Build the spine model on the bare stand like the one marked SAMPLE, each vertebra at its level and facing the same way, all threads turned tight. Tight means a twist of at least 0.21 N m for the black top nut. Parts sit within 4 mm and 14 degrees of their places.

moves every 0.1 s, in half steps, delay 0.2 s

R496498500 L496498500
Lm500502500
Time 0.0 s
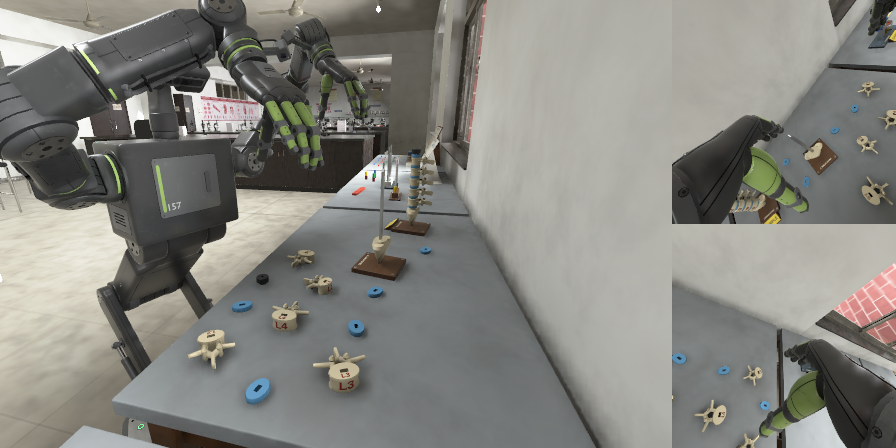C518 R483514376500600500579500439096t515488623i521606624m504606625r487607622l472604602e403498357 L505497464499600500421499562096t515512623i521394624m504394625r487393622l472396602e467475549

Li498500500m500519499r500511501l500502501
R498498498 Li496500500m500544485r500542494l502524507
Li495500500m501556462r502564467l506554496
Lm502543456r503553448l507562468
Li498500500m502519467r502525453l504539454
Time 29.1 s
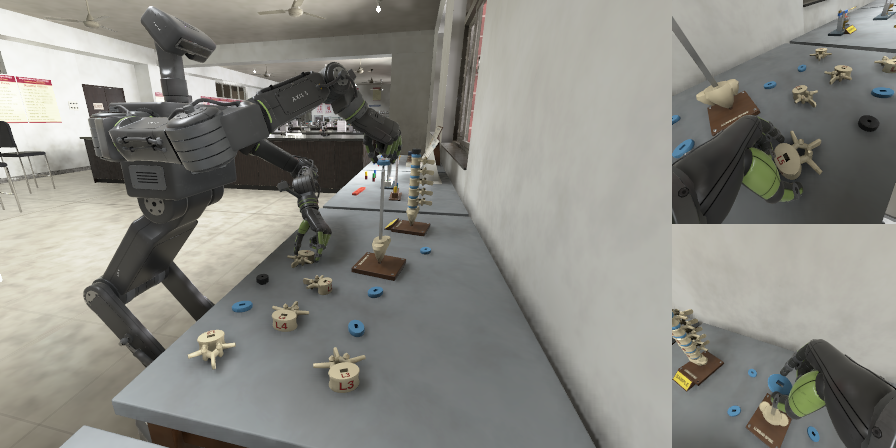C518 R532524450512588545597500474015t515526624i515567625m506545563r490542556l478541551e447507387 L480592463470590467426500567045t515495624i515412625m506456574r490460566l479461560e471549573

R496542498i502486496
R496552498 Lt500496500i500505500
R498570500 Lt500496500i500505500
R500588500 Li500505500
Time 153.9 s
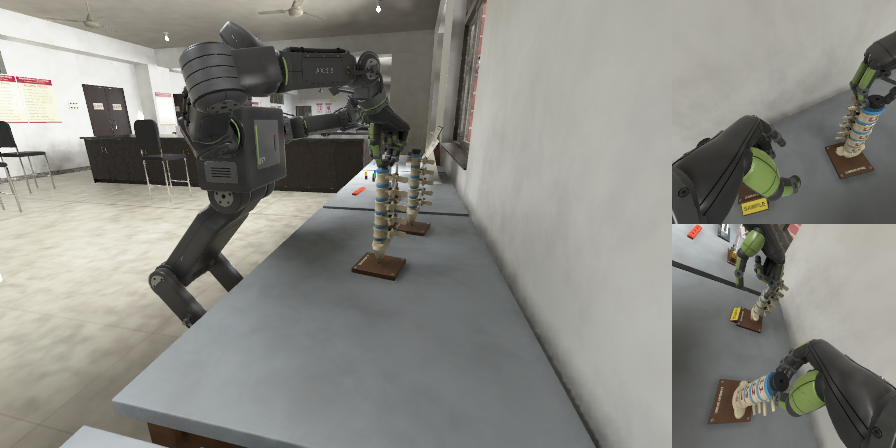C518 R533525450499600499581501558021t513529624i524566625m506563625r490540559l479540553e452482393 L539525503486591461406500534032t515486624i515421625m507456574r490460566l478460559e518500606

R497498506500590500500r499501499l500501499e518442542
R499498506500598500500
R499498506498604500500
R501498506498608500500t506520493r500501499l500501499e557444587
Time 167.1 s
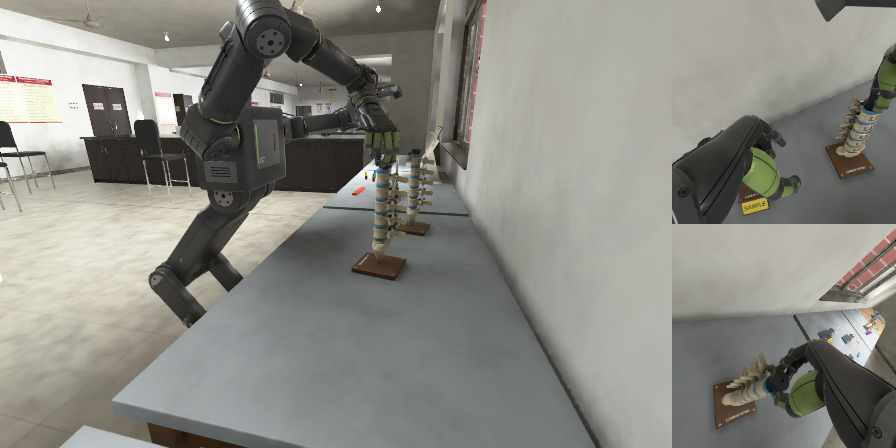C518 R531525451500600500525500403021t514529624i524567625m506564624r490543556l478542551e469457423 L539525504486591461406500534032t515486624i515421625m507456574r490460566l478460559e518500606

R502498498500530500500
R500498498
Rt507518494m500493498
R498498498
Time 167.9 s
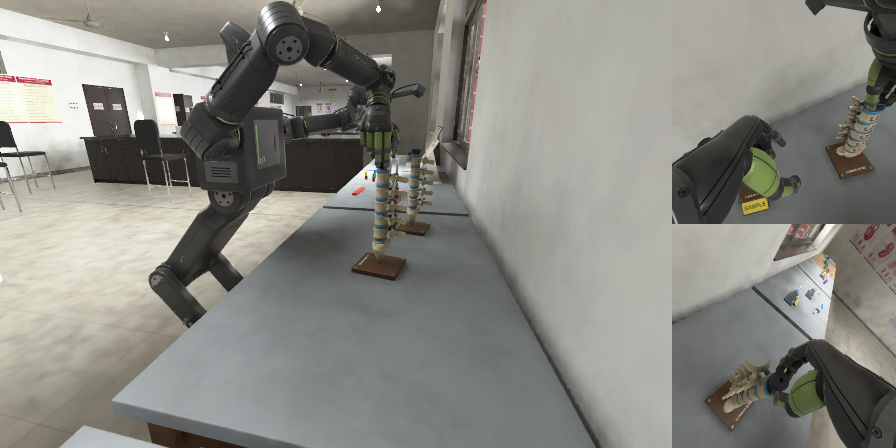C518 R531525451500600500483500402021t516529624i524567625m506563624r490543556l478542551e476459433 L539525504486591461406500534032t515486624i515421625m507456574r490460566l478460559e518500606

R502498498500496500500t502509498i499495499m500497499
R502498498500486500500t500499500i500501500m500501500
R502498496500450500500t500498500i500502500m501503500
R502498498500412498500t500498500i500502500
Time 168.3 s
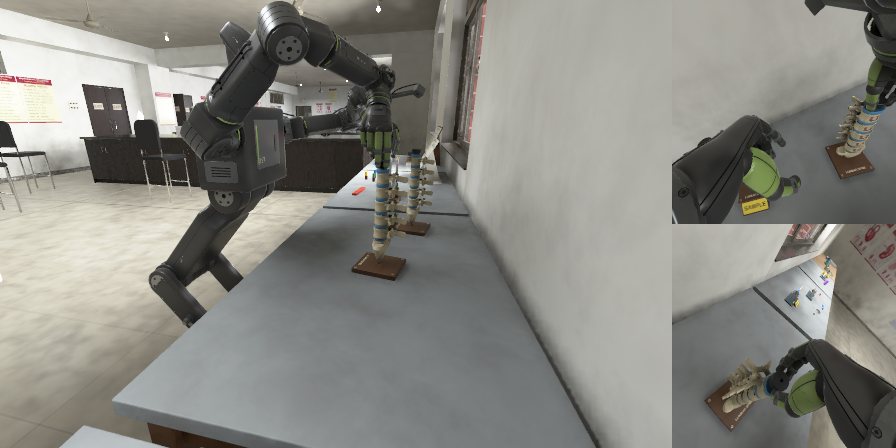C518 R531525451499600500485500401021t516529624i524567625m506563624r490543556l478542551e476459433 L539525504486591461406500534032t515486624i515421625m507456574r490460566l478460559e518500606

R500498498500392498500e447494429
R496496498500388500500i500499500
R496496500500390500500i500499500
R498496500500392498500e443536411
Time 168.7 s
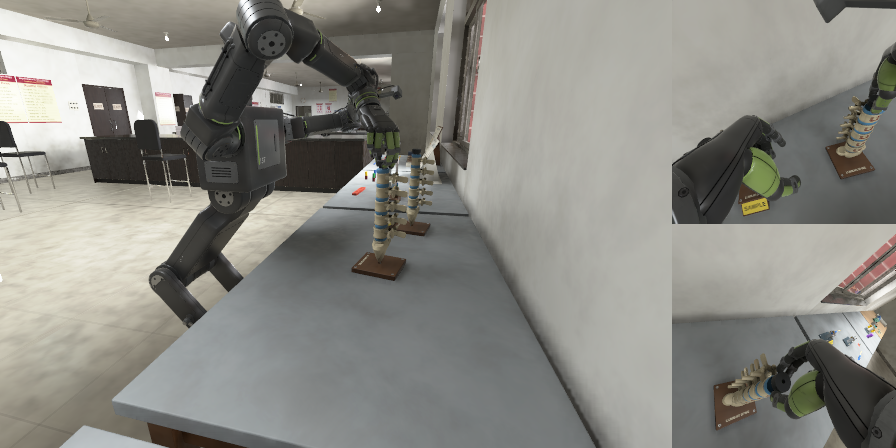C518 R532525451499600500547500412027t516526624i524569625m506567624r490543556l478542551e469458423 L539525504485591461406500534032t515486624i515421625m507456574r490460566l478460559e518500606

R498498500500390498500
R498496502500390498500e448556423
R498498500500400500500
R500496502500406500500m500498499
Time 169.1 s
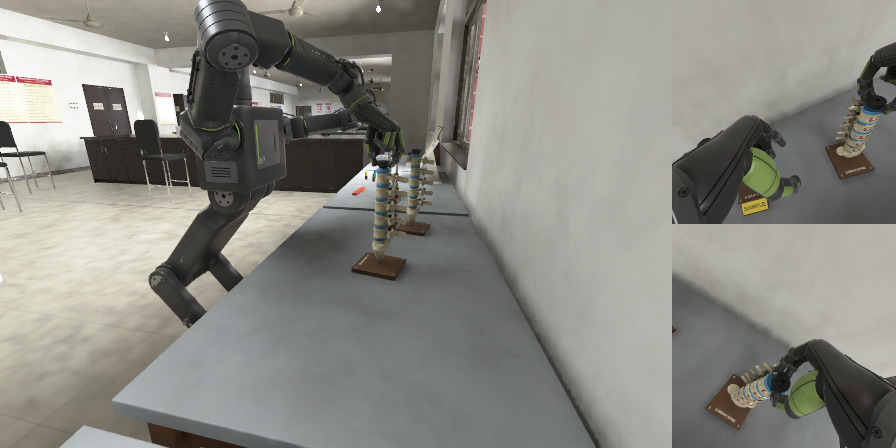C518 R532525451500600499596500473027t516526624i524569625m506567624r490543556l478542551e456465404 L539525503486591461406500534032t515486624i515421625m507456574r490460566l478460559e518500606

R500496502500410498500
R500496500500412498500m499498499
R502498498500412498500
R502498498500410500500m500498500
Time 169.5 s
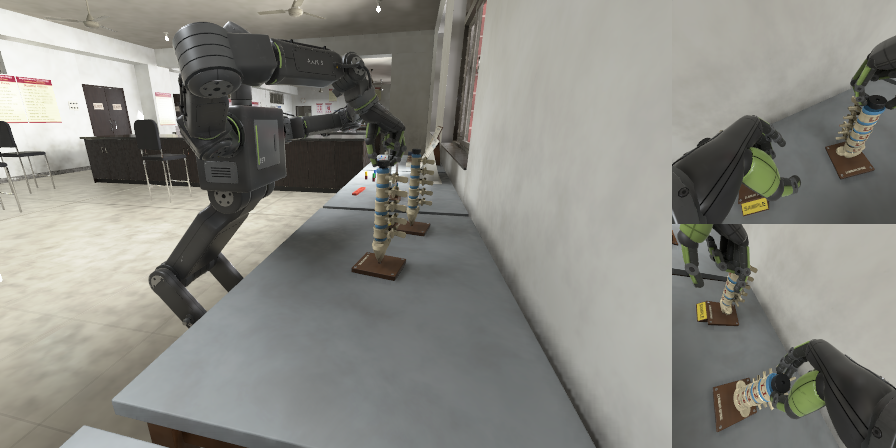C518 R532525451500600500591501540027t516526624i524568625m506567624r490543556l478542551e451477394 L539525503486591461406500534032t515486624i515421625m507456574r490460566l478460559e517500606

R500498500500406500500t500501499m500499500
R500498502500400498500m501500500e561530526
R498500502498392498500m500501500
R496498502498390498500e582516556
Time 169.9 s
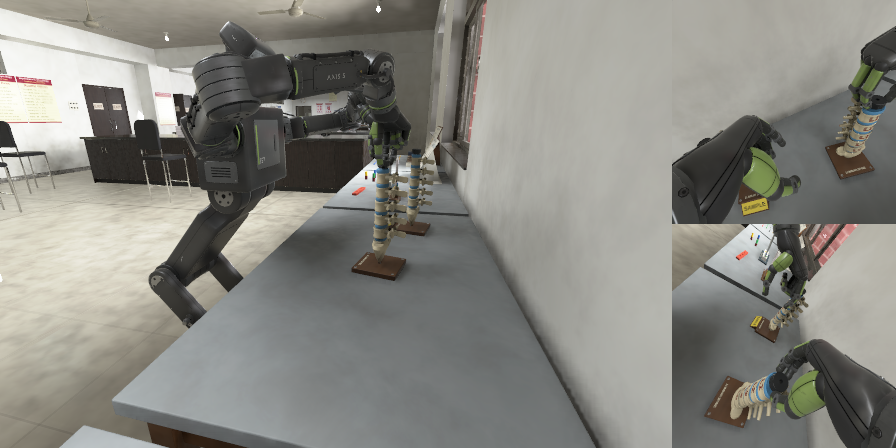C518 R533525450499600500546500589026t516526624i524568625m506565624r490543556l478542551e457487393 L539525503486591461406500534032t515486624i515421625m507456574r490460566l478460559e518500606

R496500502500388500500
R496500502500390500500e578502578
R498500500498390498500
R498498500498422498500
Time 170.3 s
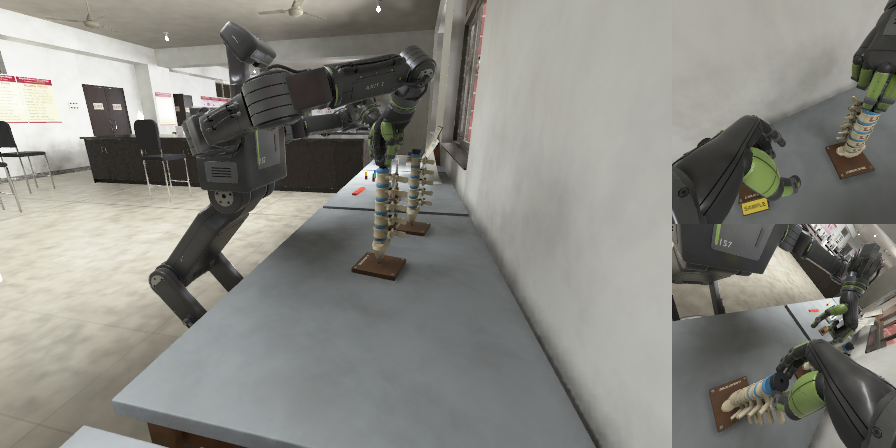C518 R533525451500600500468500595026t516526623i524569625m506566624r490543556l478542551e474491404 L539525503486591461406500534032t515486624i515421625m507456574r490460566l478460559e518500606

R496498500498466500500
hold
hold
R498498498498500500500t500501501
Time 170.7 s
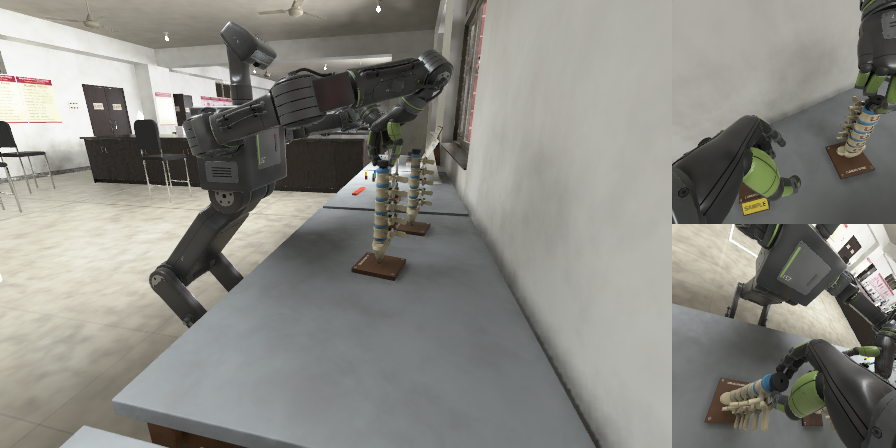C518 R533525451500600501429499571027t516526623i524569625m506567624r490543556l478542551e484491415 L539525504486591461406500534032t515486624i515421625m507456574r490460566l478460559e517500606

hold
Rt499502501i499495500m501502501r500497510l501497509
R498500498500502500500t499504500
R496500498500506500500t499504500i499500500
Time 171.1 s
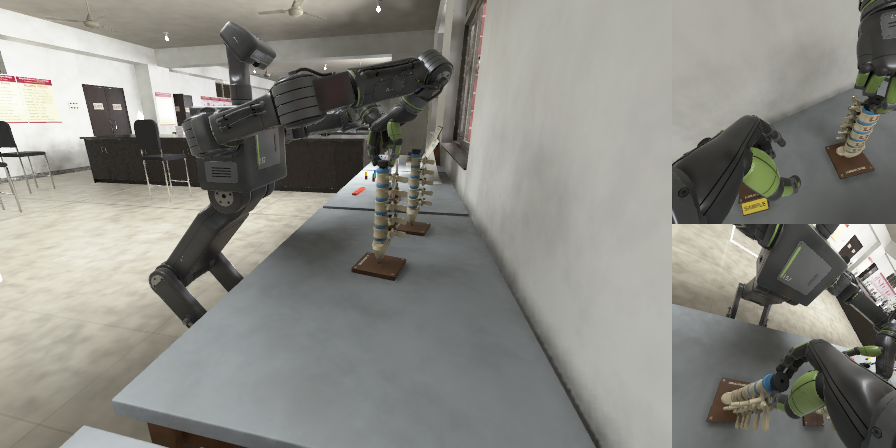C518 R533525451500600500429500571026t516526624i524569625m506567624r490543556l478542551e484491416 L539525504486591461406500534032t515486624i515421625m507456574r490460566l478460559e517500606

R498500500500512500500t500505499i499498499m500498500l500500502
R498500500500528498500t501512496i499494498m499494498r500501498l500501498
R498498500500562498500t502519494i499489497m499491497r500500497l501500497e461498452
R498498500502594500500t502517494l501500497
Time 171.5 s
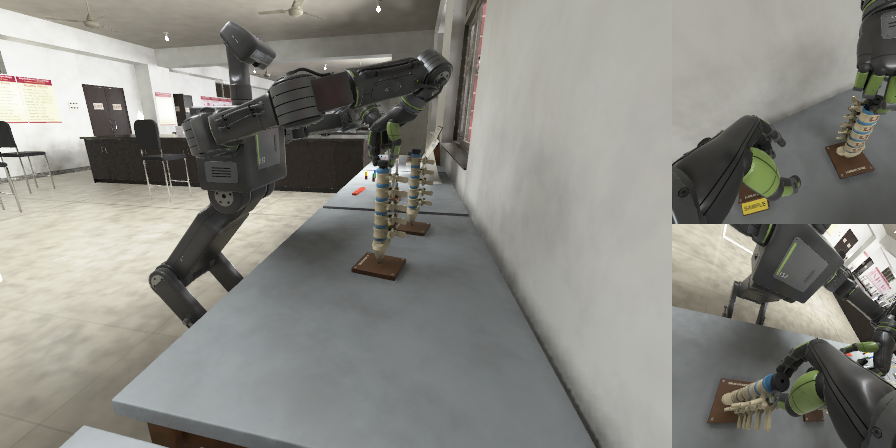C518 R533525451499600499434500575025t515528624i523568625m507568625r490540566l479539559e484491415 L539525504486591461406500534032t515486624i515421625m507456574r490460566l478460559e517500606

R496496500502606500500t502514496i499491498m500495499r500500497l501500497e428494427
R498496500502608500500t502511497i499493498m500497499r500500497
R498496502502610500500t502512497l500500498e420482444
R498496502502608500500r500500497l500500498
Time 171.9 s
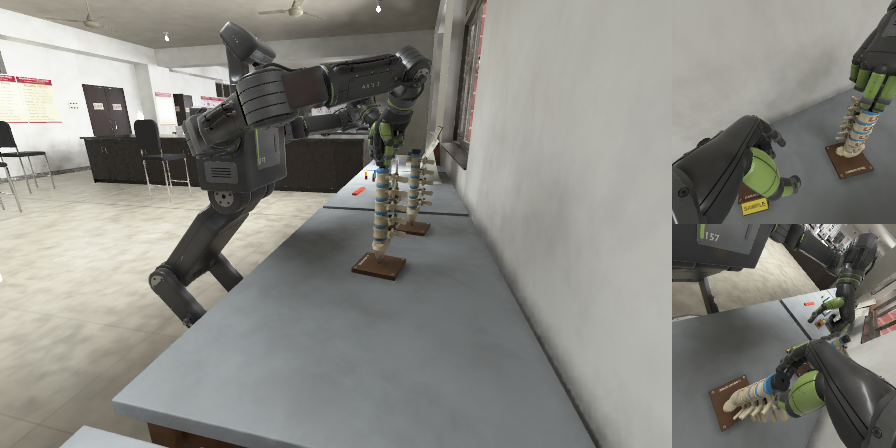C518 R533525450500600499496501600022t515529624i524567625m506566625r490540562l479539556e472491402 L539525503486591461406500534032t515486624i515421625m507456574r490460566l478460559e517500606

R498496504502602500500t502512497l500500498e435464472
R498498504502596498500t503514496i498492498m500496498r500501497l500501498
R498498504502592500500t503513497i498493499m500497499l500501498e462446502
R496498504502588500500t503515495i498492498m500496498
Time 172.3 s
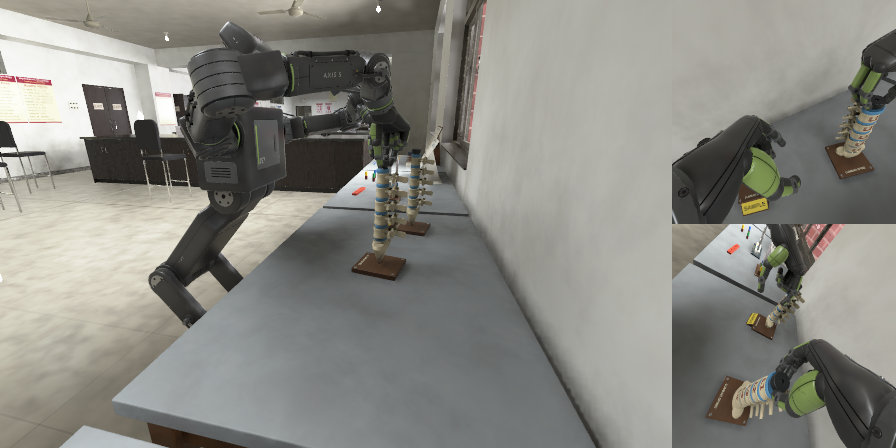C518 R532526450499600499567501575022t515529624i524566625m506566624r490540559l479539553e456486393 L539525503486591461406500534032t515486624i515421625m507456574r490460566l478460559e517500606

R496498504500588500500t503517495i499491498m500495499r499501499l500501499
R496498504500590502500t504518494m500494498
R496498504500594502500i499490497r500501499l500501499e521438548
R498500504498600502500t505517495i498490497r500501499
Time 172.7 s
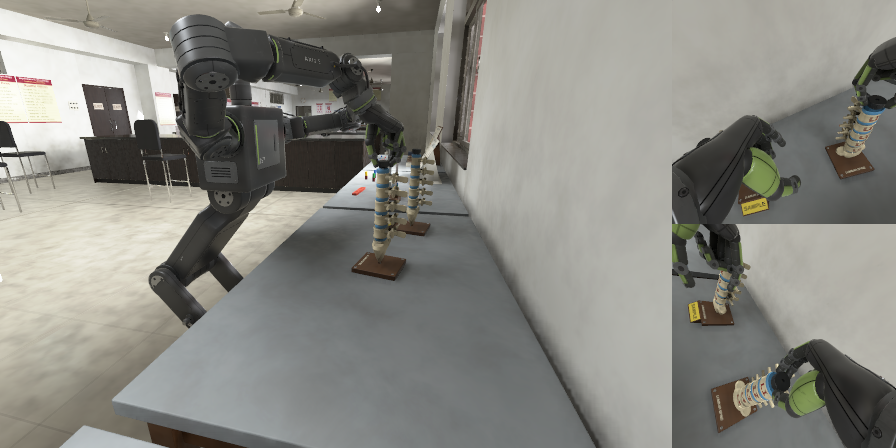C518 R532525450500600500598500519022t514529624i524566625m506566624r490541557l478541551e450475395 L539525503486591461406500534032t515486624i515421625m507456574r490460566l478460559e518500606

R498500504498606502500
R498500502498610500500e557446591
R498500500498612500500
R500500500498610502500e562472596
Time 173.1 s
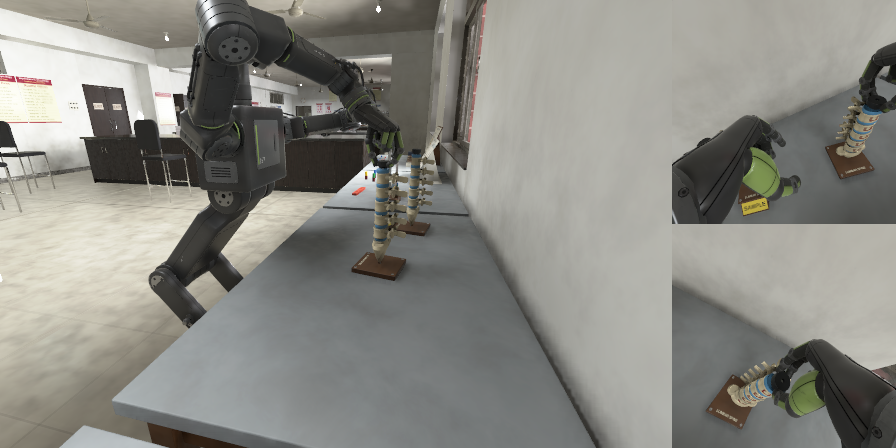C518 R532525451500600501585500448022t515530624i524567625m506566624r490542556l478541551e456462407 L539525503486591461406500534032t515486624i515421625m507456574r490460566l478460559e518500606

R500500500500610502500
R498500500500612502500
R498500498500604502500e553512571
R498500498500566502500
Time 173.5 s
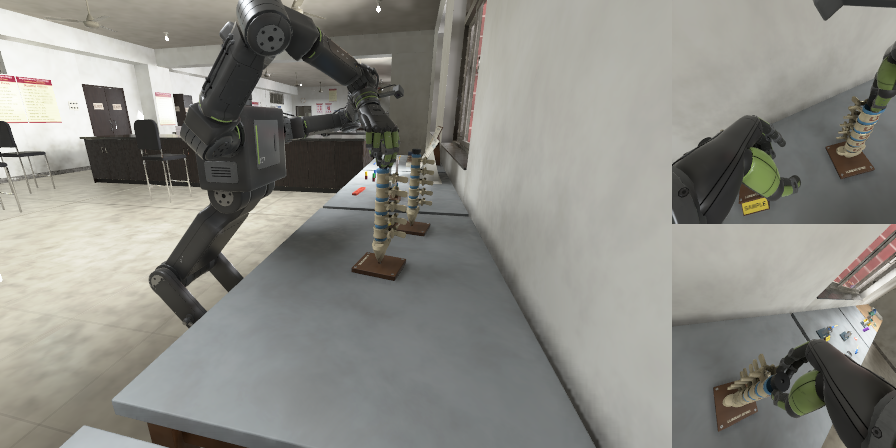C518 R532525451501600500522500402022t515529624i524566625m506565624r490542556l478541551e468456425 L539525504486591461406500534032t515486624i515421625m507456574r490460566l478460559e518500606

hold
hold
hold
R498498498500500500500
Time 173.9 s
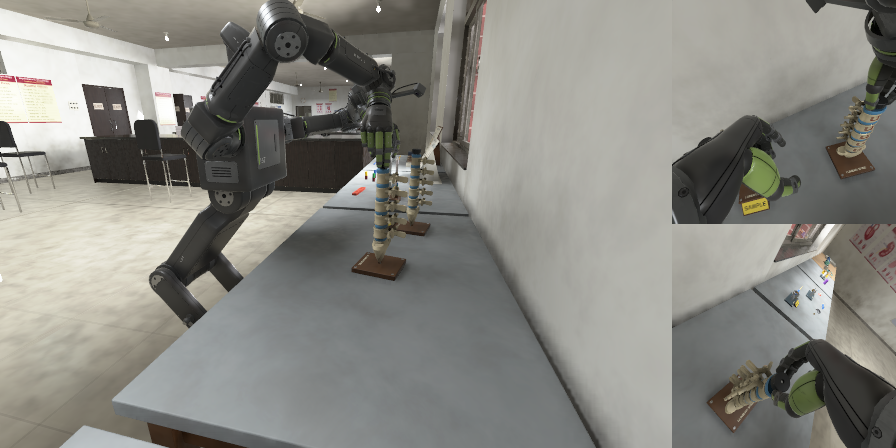C518 R532525451501600500483500401022t515529624i524566625m506565624r490542556l478541551e475457434 L539525504486591461406500534032t515486624i515421625m507456574r490460566l478460559e518500606

hold
hold
hold
R498500498500496502500t504516496i499492498m500496499r500501500
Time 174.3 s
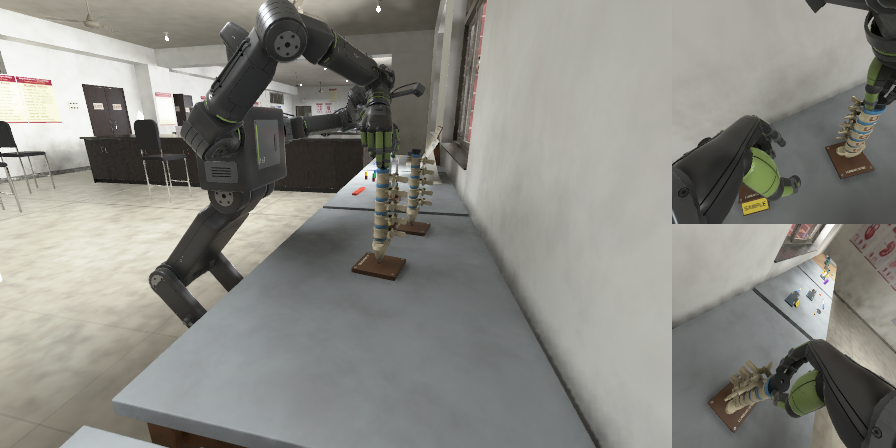C518 R532525451502600499483500401022t515529624i524566625m506565624r490542556l478541551e475457434 L539525504486591461406500534032t515486624i515421625m507456574r490460566l478460559e518500606

R498500498500486504500t502507498i499497499m500498499
R498500498500450504500t500499500i500501500m500501500r500499500
R498500498500412502500t499498500i500503500m500503500r500499500e463492450
R498500498500394502500i500502500
R496498498500390502500
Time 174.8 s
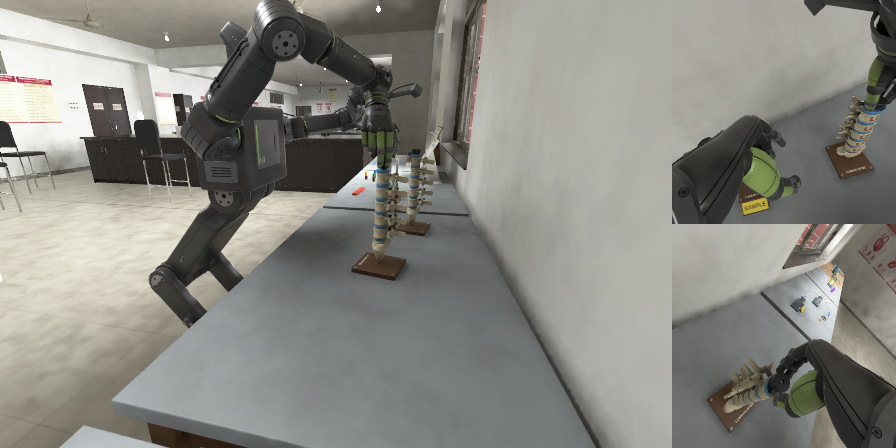C518 R532525451501600500499500400023t516527624i523567625m506565624r490543556l478541551e473457431 L539525504486591461406500534032t515486624i515421625m507456574r490460566l478460559e518500606

R496496500500390500500i500499500m500499500e443522411
R496496500500388498500i500499500m500499500
R496498500500390500500e445548411
R498498500500392500500
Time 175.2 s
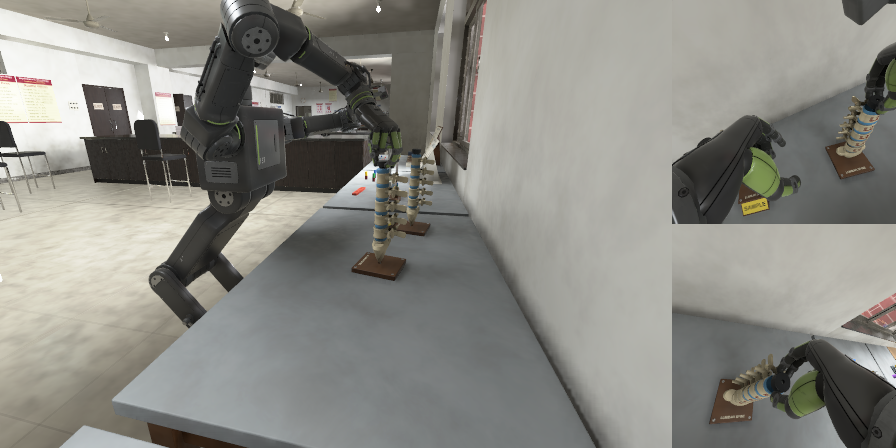C518 R532525451500600500571500429027t515526624i523569625m506568624r490542556l478541551e462458415 L539525504486591461406500534032t515486624i515421625m507456574r490460566l478460559e518500606

R500496502500400498500
R500498500500406498500e477558452
R500498500500410500500
R500496500500412500500
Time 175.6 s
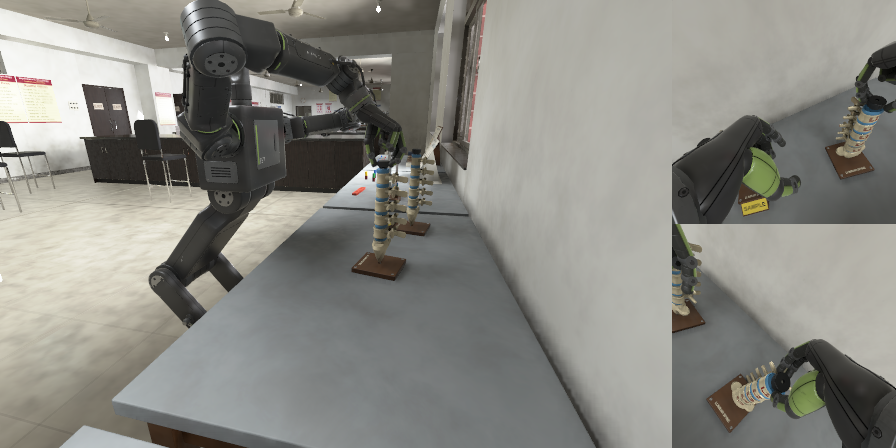C518 R532525451500600499600500500027t515526624i524568625m506568624r490542556l478541551e452470398 L539525503486591461406500534032t515486624i515421625m507456574r490460566l478460559e518500606

R502496500500412498500
R502498498500410498500
R500500498500406500500
R500500502500400500500
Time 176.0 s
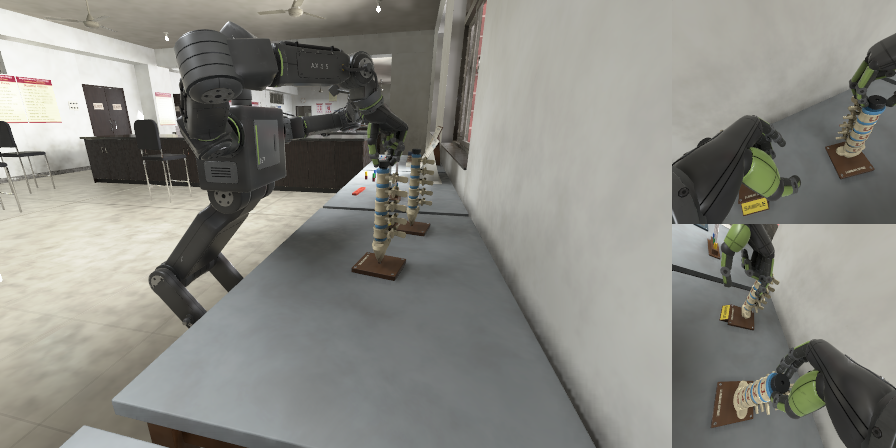C518 R532525451500600499579501561027t515525624i524568625m506567624r490542556l478541551e452481393 L539525503486591461406500534032t515486624i515421625m507456574r490460566l478460559e518500606

R498498502500394498500e574522541
R498498502498390498500
R498498502498388498500
R496500502498388500500e583506580
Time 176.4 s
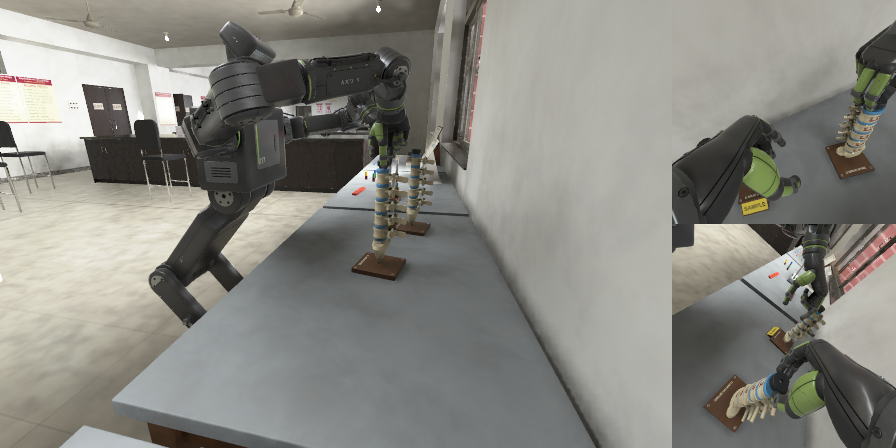C518 R533525450499600500518500598027t515526624i524568625m506567624r490542556l478541551e464489397 L539525503486591461406500534032t515486624i515421625m507456574r490460566l478460559e518500606

R496500500498390500500
R496498500498422500500
R498500500498466500500
hold
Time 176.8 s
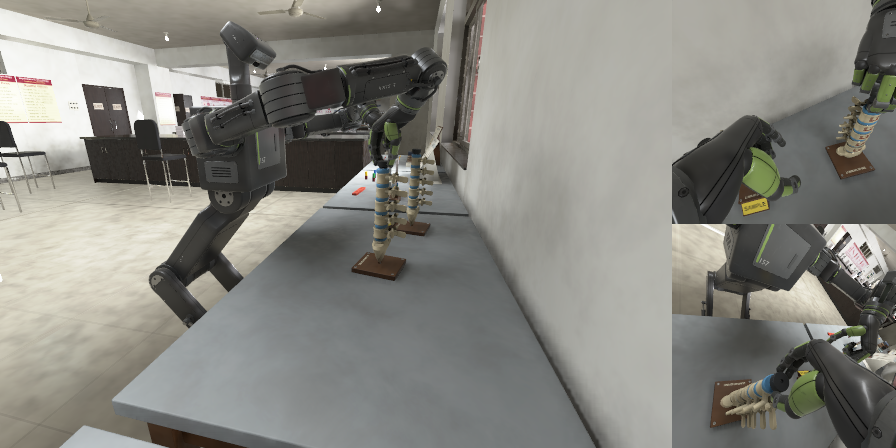C518 R533525451500600500441500581027t515526624i524569625m506567624r490542556l478541551e481491412 L539525503486591461406500534032t515486624i515421625m507456574r490460566l478460559e518500606

R496498496
Rt500502500i500498500m500500501r500499504l500499504
R498498498500502500500t500504500i500496500m500502501r500498510l501498509
R498500500500504500500i500501500
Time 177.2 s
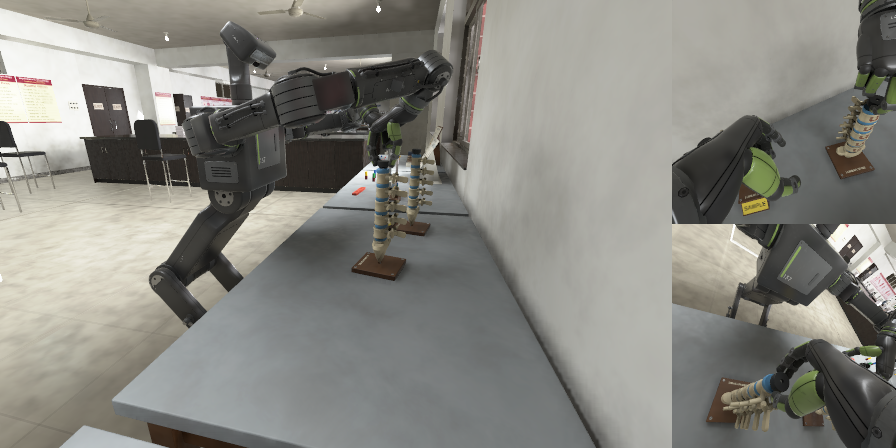C518 R533525451500600500429500571027t515526624i524568625m506567624r490542556l478541551e484491416 L539525504486591461406500534032t515486624i515421625m507456574r490460566l478460559e517500606

R498500500500508500500t500504499i500498499m500498499
R498500500500516500500t501511497i499494498m500494498r500501499l500500499e491494491
R498498500500544500500t502518495i499490498m500491497r500500497
R496498498500580498500t502518495l501500497
